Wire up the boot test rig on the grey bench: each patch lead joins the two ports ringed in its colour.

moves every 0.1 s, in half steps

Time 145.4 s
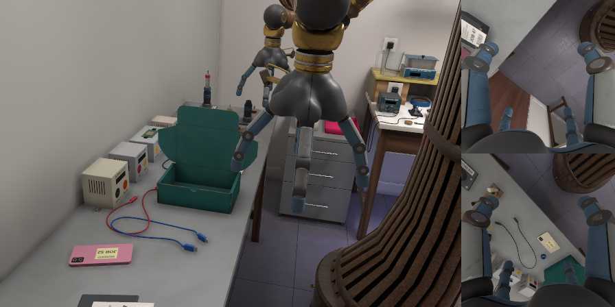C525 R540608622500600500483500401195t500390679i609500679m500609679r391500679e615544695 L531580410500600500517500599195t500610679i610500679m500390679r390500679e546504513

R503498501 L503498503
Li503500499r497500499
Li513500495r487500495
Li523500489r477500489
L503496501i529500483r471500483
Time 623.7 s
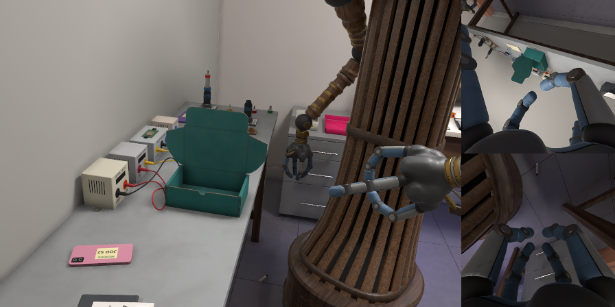C525 R595733704500600500492500600031t500475679i526500679m500526679r475500679e655578713 L580607447441554560520582447017t500519663i646500657m500482663r354500658e702577470

hold
hold
hold
hold
R501502502 L501500502
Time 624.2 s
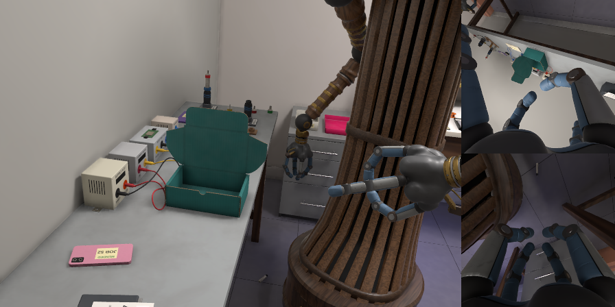C525 R595733704500600500492500600031t500475679i526500679m500526679r475500679e655578713 L580608447441554560520582447017t500519663i646500657m500482663r354500658e702577470

R501508502e500506500 L502504504e500506500
R501514502e500514500 L500510504e500514500
R500520500e500520500 L499518503e500522500
R501526502e500526500 L501524502e500526500
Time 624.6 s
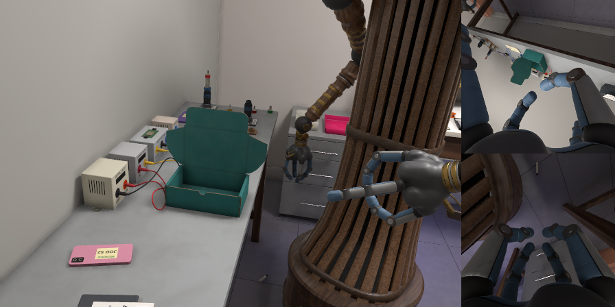C525 R596737704500600500492500600031t500475679i526500679m500526679r475500679e655581713 L580611447441554560520582447017t500519663i646500657m500482663r354500658e702580470

R501532502e500532500 L502530504e500532500
R499538503e500538500 L500534504e500538500
R498544501e499542498 L499540503e500542500
R500548500e497546497 L501546502e498544501
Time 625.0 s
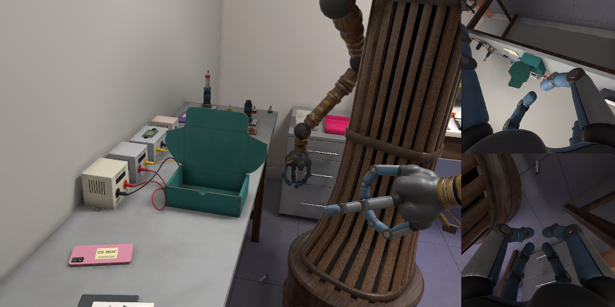C525 R595746704500600500492500600031t500475679i526500679m500526679r475500679e655589713 L580620447441554560520582447017t500519663i646500657m500482663r354500658e702588470

R501548502e497544497 L501546502e499544503
R501544502e497542499 L500542504e501542502
R500540500e500540500 L500536504e500540500
R500538500e502540499 L501534502e500540500
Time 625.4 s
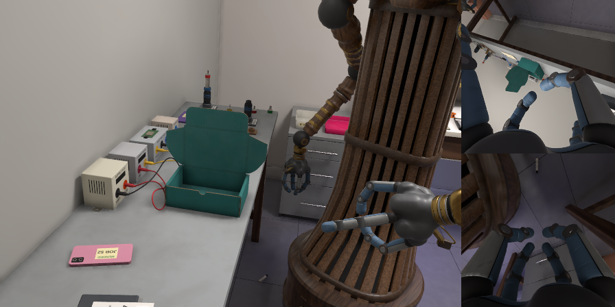C525 R596756704500600500492500600031t500475679i526500679m500526679r475500679e654599712 L580630447441554560520582447017t500519663i646500657m500482663r354500658e701597471

R501538502e502540499 L501536502e500540500
R499540503e500540500 L501538502e500540500
R499542503e498542501 L499540503e500540500
R500540500e500540500 L499538503e502540499
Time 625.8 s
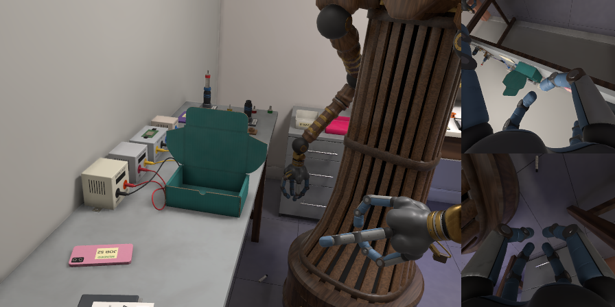C525 R595765704500600500492500600031t500475679i526500679m500526679r475500679e654608712 L580639447441554560520582447017t500519663i646500657m500482663r354500658e701606470

R500540500e500540500 L502538504e502540499
R501540502e500540500 L502536504e502540499
R501542502e500542500 L501538502e500542500
R501542502e500542500 L501538502e500542500
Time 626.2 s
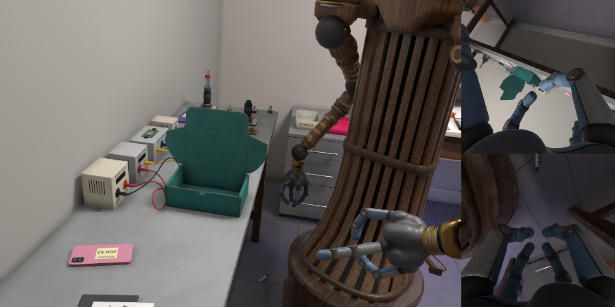C525 R596774704500600500492500600031t500475679i526500679m500526679r475500679e654617712 L580648447441554560520582447017t500519663i646500657m500482663r354500658e702615470

R500544500e500542500 L501540502e500542500
R500542500e500542500 L499540503e500542500
R500542500e500542500 L499542503e500542500
R501542502e500542500 L501538502e500542500
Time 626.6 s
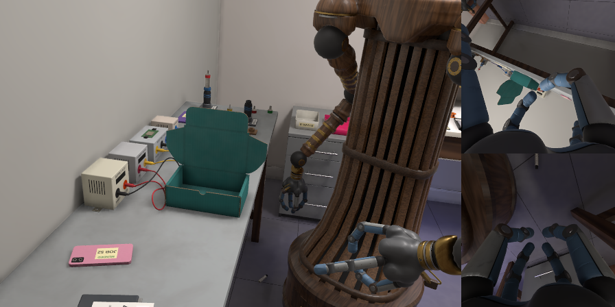C525 R596783704500600500492500600031t500475679i526500679m500526679r475500679e654626712 L580658447441554560520582447017t500519663i646500657m500482663r354500658e701625470

R501540502e500540500 L501536502e500542500
R498542501e500542500 L502540504e500542500
R500542500e500542500 L502540504e500542500
R500544500e500542500 L501540502e500542500
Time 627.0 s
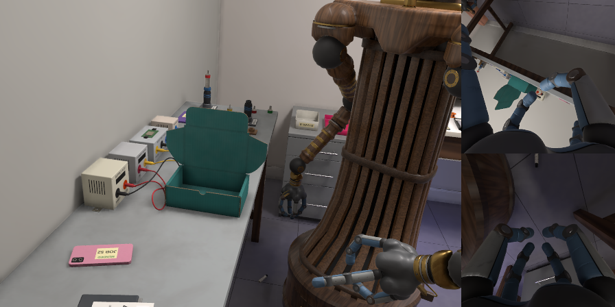C525 R596792704500600500492500600031t500475679i526500679m500526679r475500679e654636712 L580667447441554560520582447017t500519663i646500657m500482663r354500658e702634471

R501542502e500540500 L499538503e500540500
R500540500e500540500 L499536503e500538500
R501540502e500540500 L501538502e500540500
R501540502e502540499 L501538502e500540500
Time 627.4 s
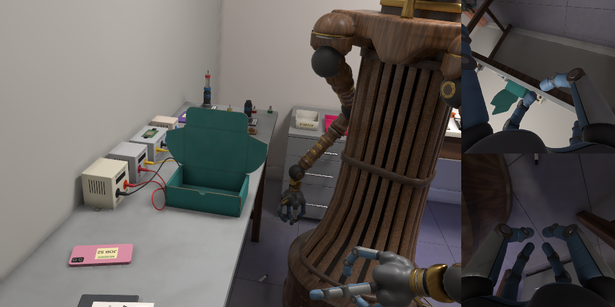C525 R596802704500600500492500600031t500475679i526500679m500526679r475500679e654645712 L580676447441554560520582447017t500519663i646500657m500482663r354500658e702643470

R500540500e500540500 L501538502e500540500
R500540500e500540500 L501538502e500540500
R498542501e500542500 L501538502e500540500
R498540501e500540500 L499538503e500540500
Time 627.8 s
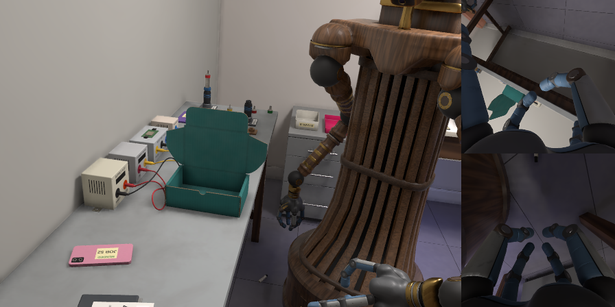C525 R595810704500600500492500600031t500475679i526500679m500526679r475500679e654654712 L580685447441554560520582447017t500519663i646500657m500482663r354500658e702652470

R501538502e500538500 L499536503e500540500
R501540502e500538500 L501536502e500540500
R500542500e500540500 L501538502e500540500
R500540500e500540500 L501538502e500540500
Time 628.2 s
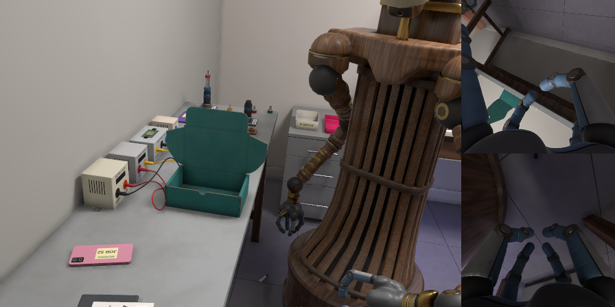C525 R595819704500600500492500600031t500475679i526500679m500526679r475500679e654663712 L580693447441554560520582447017t500519663i646500657m500482663r354500658e701661470

R500538500e500538500 L501536502e500540500
R500538500e500538500 L501534502e502538499
R500540500e500540500 L499536503e502538499
R501538502e503538501 L501536502e500538500
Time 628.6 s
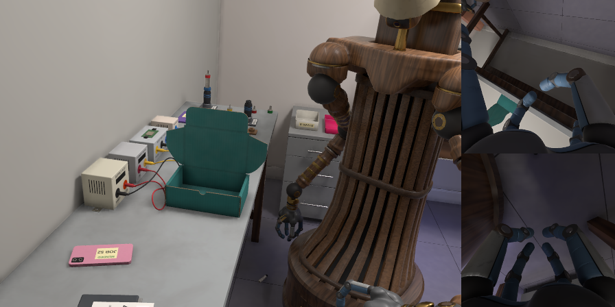C525 R595828704500600500492500600031t500475679i526500679m500526679r475500679e654671712 L580702447441554560520582447017t500519663i646500657m500482663r354500658e702669470

R501532502e503534503 L501530502e501538497
R500526500e505530502 L501522502e501532497
R500520500e503522501 L501516502e501522497
R501514502e500512500 L501512502e500512500
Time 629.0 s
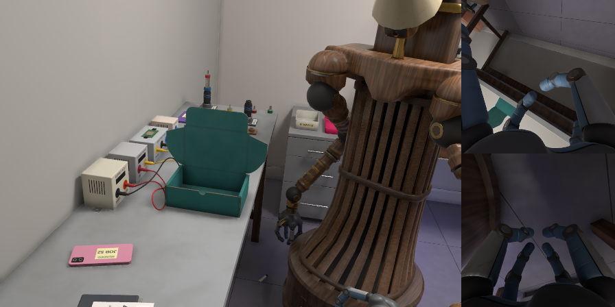C525 R596833704500600500492500600031t500475679i526500679m500526679r475500679e655678713 L580707447441554560520582447017t500519663i646500657m500482663r354500658e702676470

Re498506501 Le500506500
R500504500
hold
hold
R486504486t500496500i504500500m500504500r496500500
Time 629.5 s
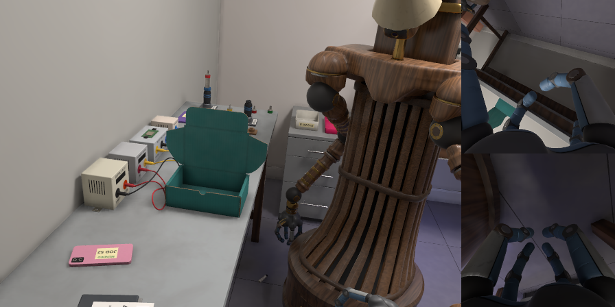C525 R596833704500600500492500600031t500475679i526500679m500526679r475500679e655678713 L580707447441554560520582447017t500519663i646500657m500482663r354500658e702677470

R469506472t500492500i508500500m500508500r492500500
R452508457r492500500
R439508447e474540478
R435510438e467544477
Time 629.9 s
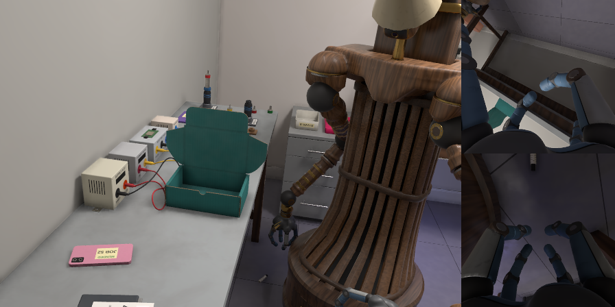C525 R586834695500600500492500600046t500467679i533500679m500533679r467500679e651685709 L580707447441554560520582447017t500519663i646500657m500482663r354500658e702677470

R437510437502500499500e467546473
R442510433e469548467
R445510430503500497500e468548464
R450512427503502497500e463550459 L500498500
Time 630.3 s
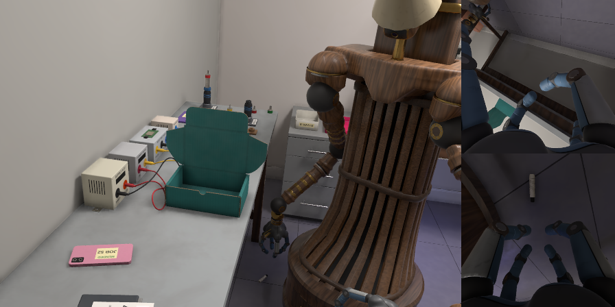C525 R573837680501600502492498600047t500467679i534500679m500533679r466500679e644695702 L580707447441554560520582447017t500519663i646500657m500482663r354500658e702677470

R453512424505502496500e463548457
R457512423505500496500
R458510424505500496500
R468508440503502497500
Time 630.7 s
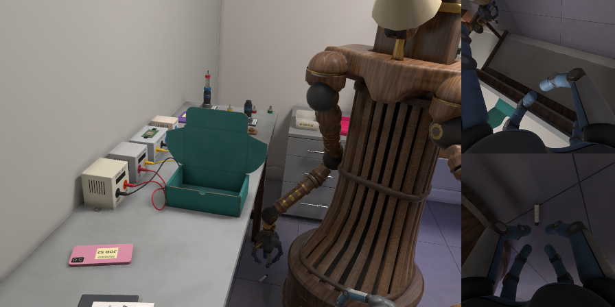C525 R563839664504600505493495600047t500467679i534500679m500534679r466500679e636706692 L580707447441554560520582447017t500519663i646500657m500482663r354500658e702677470

R479506459503502497500
R489504479
R494502490
hold
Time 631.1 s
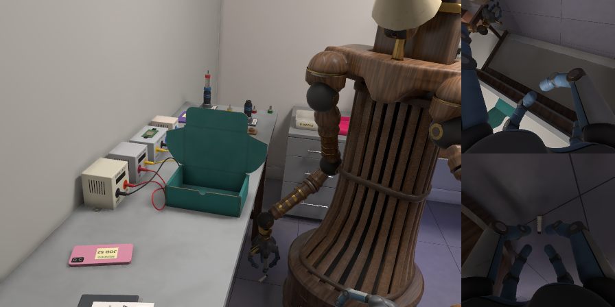C525 R559840658506600507494494600047t500467679i534500679m500534679r466500679e632709688 L580707447441554560520582447017t500519663i646500657m500482663r354500658e702677470

hold
hold
R501514502i499500500m500499500r502500500e490502502
R499530503t500505498i493500497m500493497r508500497
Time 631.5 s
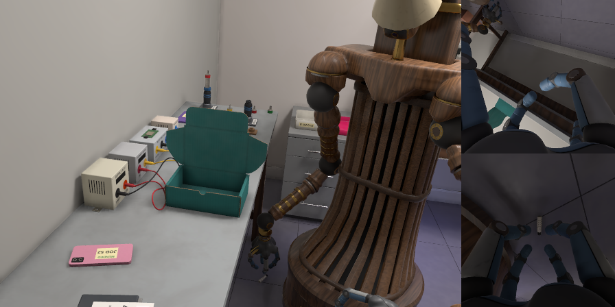C525 R560842658506600507494494600047t500467679i533500679m500533679r467500679e631709688 L580707447441554560520582447017t500519663i646500657m500482663r354500658e702677470

R498546501t500502500i498500500m500498500r502500500
R498556501t500503499i495500498m500495498r505500498
R499550503t500507497i489500495m500489495r511500495
R498534501t500500501i500501500m500499500r501500500
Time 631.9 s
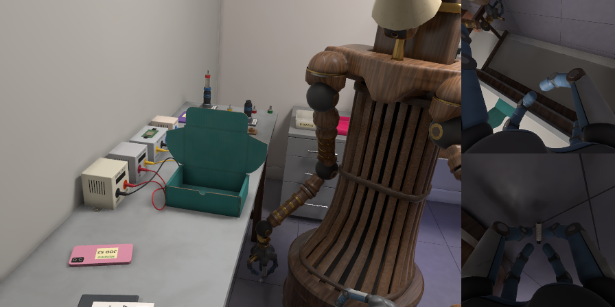C525 R559853658506600506494494600032t500473676i525500675m500524675r476500675e626713683 L580708447441554560520582447017t500519663i646500657m500482663r354500658e702677470

R500516500t500503499i496500499m500496499r505500498
R500506500t500495503i507500504m500508504r492500504
hold
hold
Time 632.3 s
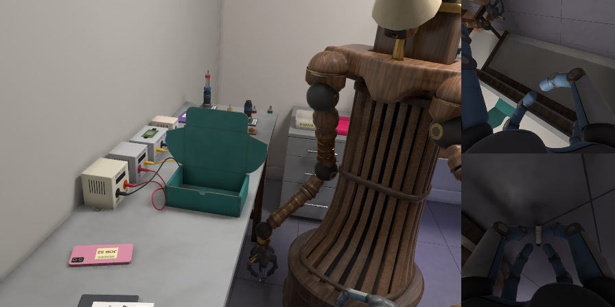C525 R559854658506600506494494600041t500469679i530500678m500530678r471500678e625714682 L580707447441554560520582447017t500519663i646500657m500482663r354500658e702677470

Rt500499500
hold
hold
R502500499
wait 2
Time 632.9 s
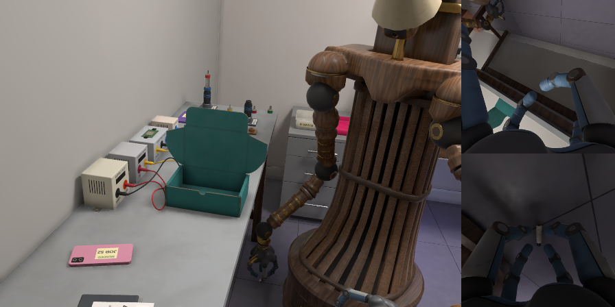C525 R559854658506600506494494600043t500469679i531500679m500531679r469500679e626714682 L580708447441554560520582447017t500519663i646500657m500482663r354500658e702677470

hold
R500502500
R500506500
R500514500
R500518500
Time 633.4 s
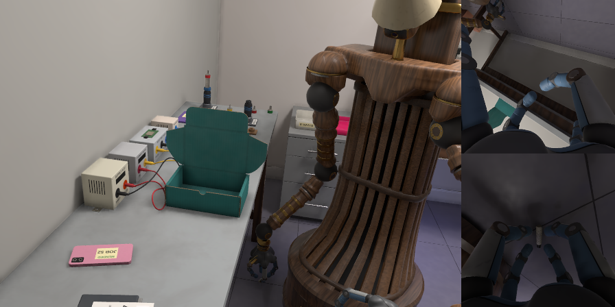C525 R559856658506600507494494600043t500469679i531500679m500531679r469500679e625714681 L580708447441554560520582447017t500519663i646500657m500482663r354500658e702677470

R500518500
R500518500e488504496
R500514500
R500508500
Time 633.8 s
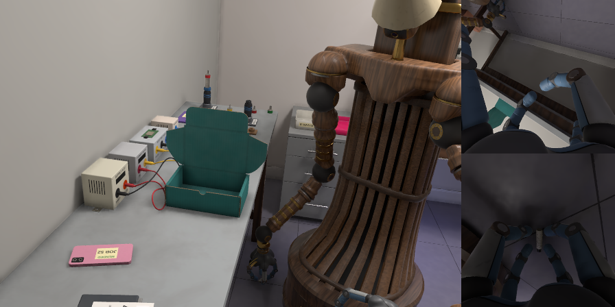C525 R559860658506600506494494600043t500469679i531500679m500531679r469500679e622715680 L580708447441554560520582447017t500519663i646500657m500482663r354500658e702677470

R498504501
hold
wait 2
R500504500
R500508500
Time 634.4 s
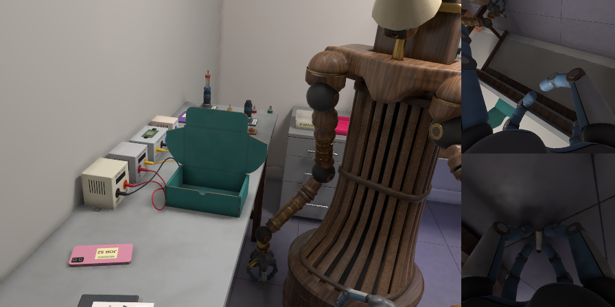C525 R559861658506600506494494600043t500469679i531500679m500531679r469500679e622716680 L580707447441554560520582447017t500519663i646500657m500482663r354500658e702677470

R500508500
hold
hold
hold
R500504500
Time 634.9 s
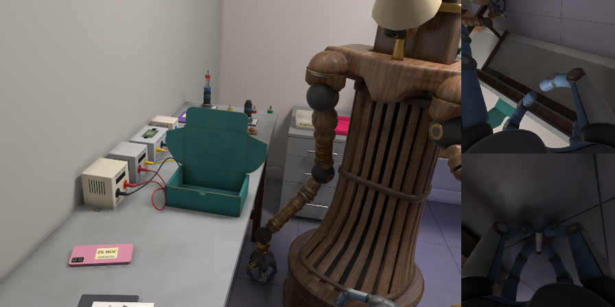C525 R559862658506600506494494600043t500469679i531500679m500531679r469500679e621716679 L580708447441554560520582447017t500519663i646500657m500482663r354500658e702677470

R500508500
R500506500
Rt500499501
Ri501499501
hold
Rt500498501i502499501
R501502502
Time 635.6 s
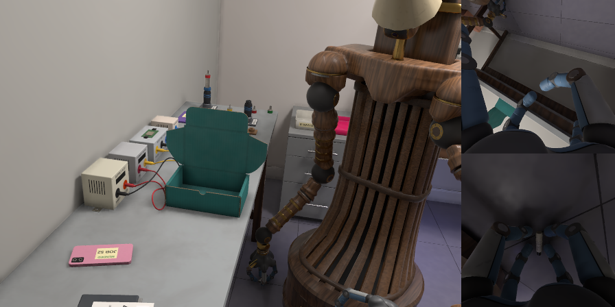C525 R559862658506600506494494600042t500470678i530501678m500531679r469500679e621716679 L580708447441554560520582447017t500519663i646500657m500482663r354500658e702677470

R502500504
R503500507t500498501i502499501
R504500509
hold
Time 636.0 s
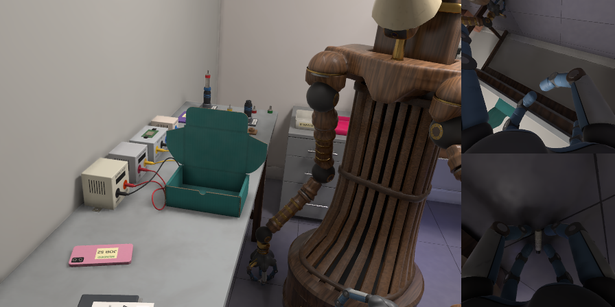C525 R559862659506600506494494600044t500467679i532499679m500531679r469500679e622716679 L580708447441554560520582447017t500519663i646500657m500482663r354500658e702677470

R501502502i500501500
Ri499501500
hold
Rt500501500
hold
Rt500504500i496500500m500498500r503500500
R501504502t500506500i494500500m500495500r505500500
Rt500507499i494500499r506500500
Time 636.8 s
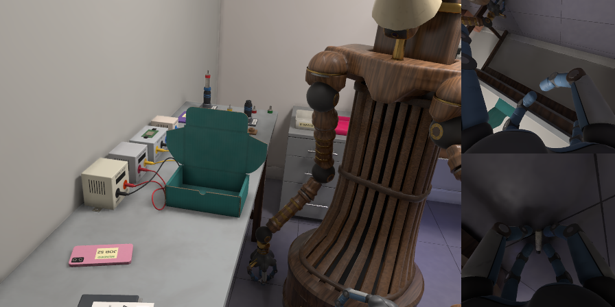C525 R559862659506600506494495600039t500470680i528500679m500529679r472500679e622716679 L580707447441554560520582447017t500519663i646500657m500482663r354500658e702677470

Rt500507499i494500499m500495500r506500500
Rt500506499i494500500m500495500r506500500
Rt500505500i495500500m500495500r506500500
Rt500505500i495500500m500495500r506500500
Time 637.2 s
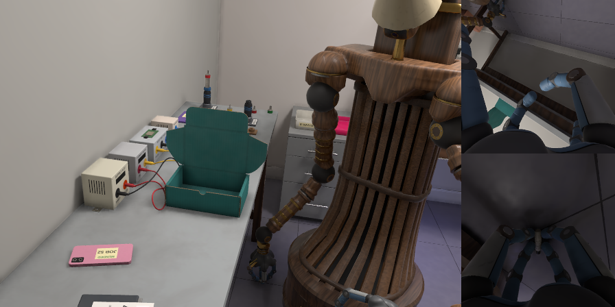C525 R559862659506600506494494600026t500477679i522500679m500523679r479500679e622716679 L580708447441554560520582447017t500519663i646500657m500482663r354500658e702677470

Rt500505500i494500500m500495500r506500500
Rt500500499i499500500m500495500r507500500
Rt500503499i496500498m500497499r504500498
Rt500506497i491500495m500493496r509500495
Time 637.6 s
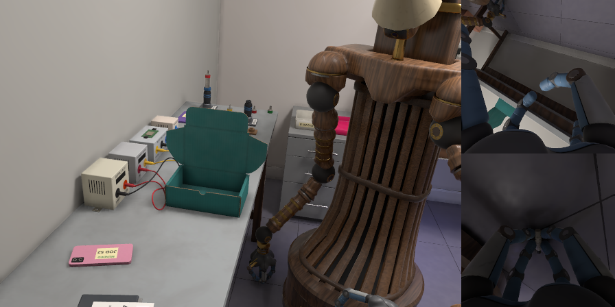C525 R559862659506600506494494600023t500478679i521500680m501521680r482500680e622716679 L580708447441554560520582447017t500519663i646500657m500482663r354500658e702677470

Rt500510495i486501492m499489493r512501492
Rt500510495i484500492m499487493r514500492
hold
R500498500i486499493
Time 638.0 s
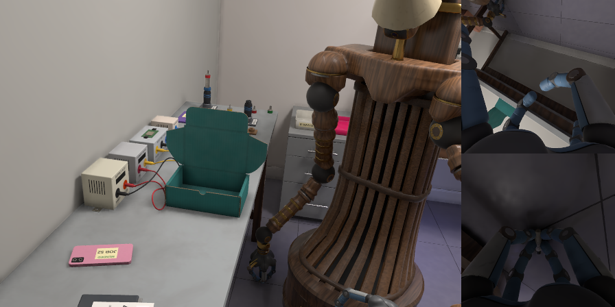C525 R560862659506600506494494600019t500481678i519501679m501519678r483499679e622716679 L580708447441554560520582447017t500519663i646500657m500482663r354500658e702677470

R500496500r513501493
R499490498
R499484498
R500482500
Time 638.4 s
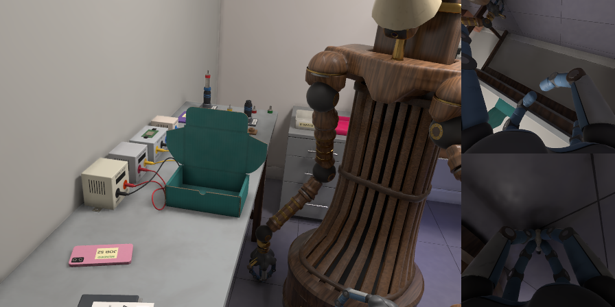C525 R560859659506600507494494600019t500481678i520501679m501519678r483500679e623715680 L580707447441554560520582447017t500519663i646500657m500482663r354500658e702677470

R501482502
R501484502
R500486500
hold
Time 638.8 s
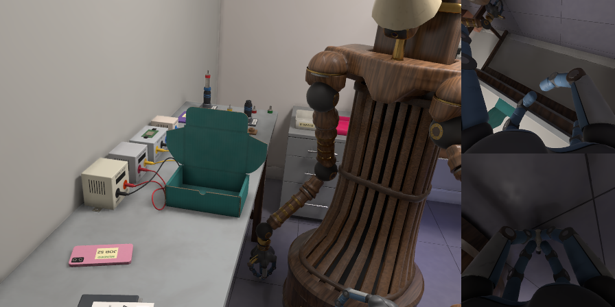C525 R560856659506600506494494600019t500481678i520501679m501519678r483500679e625714682 L580707447441554560520582447017t500519663i646500657m500482663r354500658e702677470

hold
hold
R506498515500502500500
R514496533500506500500i486498492m499488493r513502492e512490519
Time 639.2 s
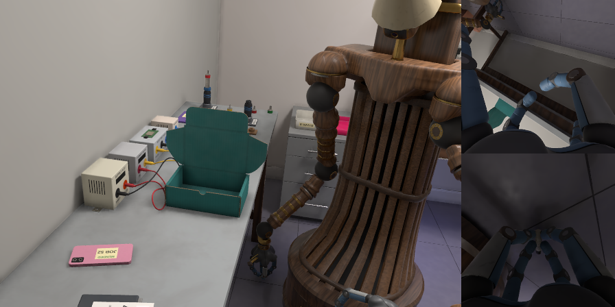C525 R561856662506600507495494600019t500481678i520501679m501519678r483500679e626714682 L580708447441554560520582447017t500519663i646500657m500482663r354500658e702677470

R525494555500512500500e522482526
R533494569498514501500e530478526
R538494575498514501500e534476525
R539494573500516500500e533478523
